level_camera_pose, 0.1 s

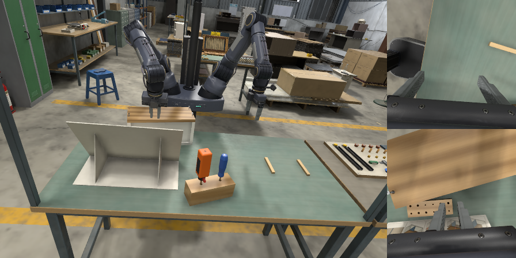R -131 484 951, -1 97 25, 100 1 3, 22. L 369 480 1078, 0 100 0, 22 0 -97, 104. Base. Camera 682, 5 49 87, 99 -11 0
R467621488499597525600501503022 L592620520500600500522500403104 B500500500

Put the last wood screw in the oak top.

R461631480499597525600500503022
